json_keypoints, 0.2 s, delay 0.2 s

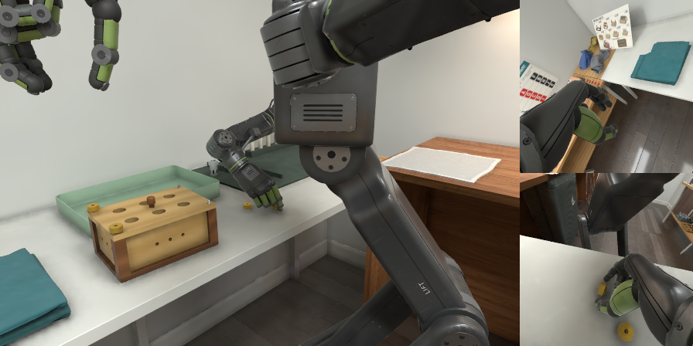R 168 -196 777, -29 -33 -90, -74 67 0, 22, tips 15 21 125, 15 72 125, 6 44 74, -10 40 66, -22 39 59. L 207 481 1176, 1 0 -100, -94 -33 -1, 34, tips 15 -22 124, 23 -71 125, 7 -71 125, -10 -41 66, -21 -39 60. Base. Camera -26 768 1192, 22 -92 -31, -97 -22 -3
{"right": {"points": [202.7, -156.8, 885.2, 183.1, -210.1, 777.4, 152.0, -181.7, 777.2], "thumb": [14.7, 21.0, 124.5], "index": [15.4, 72.5, 125.4], "middle": [6.1, 43.7, 73.9], "ring": [-9.8, 40.1, 65.8], "little": [-21.5, 39.3, 59.4]}, "left": {"points": [206.1, 481.3, 1295.9, 181.8, 472.4, 1175.7, 232.5, 490.3, 1176.1], "thumb": [15.0, -22.4, 124.2], "index": [23.4, -70.9, 125.4], "middle": [6.6, -71.3, 125.4], "ring": [-9.9, -40.7, 65.6], "little": [-21.5, -38.8, 59.5]}, "base": [0.0, 0.0, 0.000]}

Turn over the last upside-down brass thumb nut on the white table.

{"right": {"points": [179.6, -182.1, 895.7, 181.4, -212.1, 777.6, 150.0, -183.4, 777.4], "thumb": [14.9, 20.7, 124.5], "index": [15.3, 72.1, 125.5], "middle": [6.1, 43.9, 74.2], "ring": [-9.9, 40.3, 65.9], "little": [-21.1, 39.3, 59.4]}, "left": {"points": [205.6, 481.0, 1296.1, 181.5, 472.2, 1175.9, 232.1, 490.1, 1176.4], "thumb": [14.9, -22.1, 124.2], "ring": [-10.0, -40.7, 65.2], "little": [-21.5, -38.9, 59.6]}, "base": [0.0, -0.1, 0.000]}
